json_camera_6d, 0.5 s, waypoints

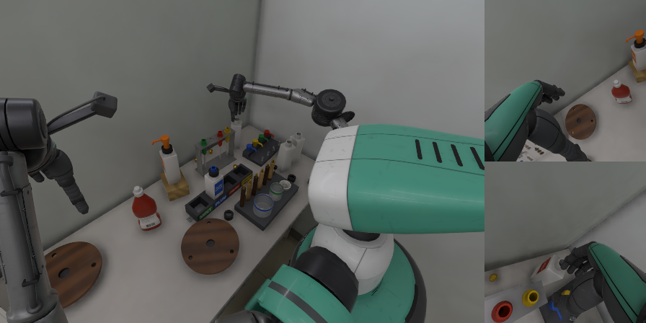R -41 -212 1031, -6 72 69, 4 -69 73, 42, tips 15 19 124, 21 75 125, 4 76 126, -13 77 122, -28 78 109. L -310 46 397, -6 72 69, 74 50 -45, 96, tips 15 12 123, 21 -106 124, 4 -106 125, -13 -107 122, -28 -104 102. Base. Camera 800, 7 -72 -69
{"right": {"position": [-0.041, -0.212, 1.031], "rotation": [-0.997, -0.071, -0.014, 0.039, -0.686, 0.726], "gripper": 0.042, "thumb": [0.015, 0.019, 0.124], "index": [0.021, 0.075, 0.125], "middle": [0.004, 0.076, 0.126], "ring": [-0.013, 0.077, 0.122], "little": [-0.028, 0.078, 0.109]}, "left": {"position": [-0.310, 0.046, 0.397], "rotation": [0.668, -0.487, 0.563, 0.742, 0.497, -0.450], "gripper": 0.096, "thumb": [0.015, 0.012, 0.123], "index": [0.021, -0.106, 0.124], "middle": [0.004, -0.106, 0.125], "ring": [-0.013, -0.107, 0.122], "little": [-0.028, -0.104, 0.102]}, "base": [0.000, 0.000, 0.000]}

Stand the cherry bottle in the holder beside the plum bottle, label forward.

{"right": {"position": [-0.029, -0.236, 1.105], "rotation": [-0.997, -0.018, -0.081, -0.046, -0.693, 0.719], "gripper": 0.043, "thumb": [0.015, 0.018, 0.124], "index": [0.021, 0.076, 0.125], "middle": [0.004, 0.076, 0.125], "ring": [-0.013, 0.077, 0.122], "little": [-0.028, 0.078, 0.109]}, "left": {"position": [-0.310, 0.047, 0.397], "rotation": [0.668, -0.487, 0.563, 0.742, 0.497, -0.450], "gripper": 0.096, "thumb": [0.015, 0.012, 0.123], "index": [0.021, -0.106, 0.124], "middle": [0.004, -0.106, 0.125], "ring": [-0.013, -0.107, 0.122], "little": [-0.028, -0.104, 0.102]}, "base": [0.000, 0.000, 0.000]}
